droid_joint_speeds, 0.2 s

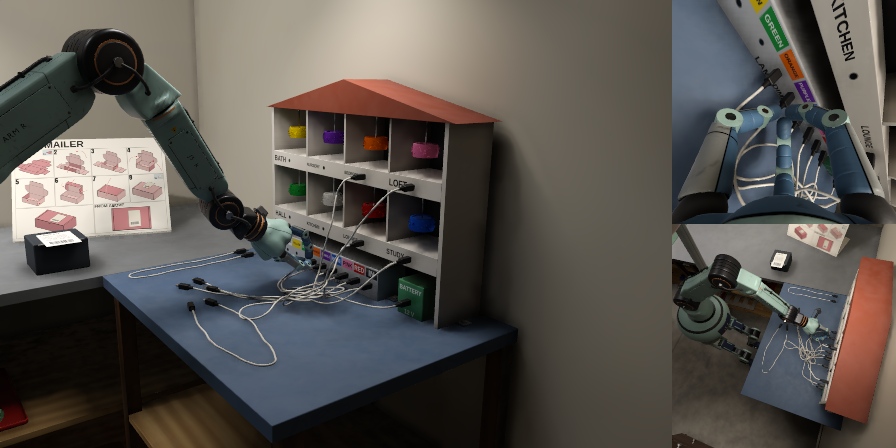R joints -8 38 99 16 -23 47, 684 78 55, 81 2 -58, 31 -86 41, 6, tips 0 -12 144, 9 5 143, -9 5 143. Torso joints 208. Base. Camera -17 -975 454, 58 78 -24, 80 -59 1

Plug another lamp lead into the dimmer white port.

[0.24, -0.23, 0.47, -2.01, -0.42, 1.27, 0.84, 0.000, 0.000, 0.000, 0.000, 0.000, 0.000, 0.000, 0.000, 0.000, 0.000, 0.000, 0.000, 0.00]
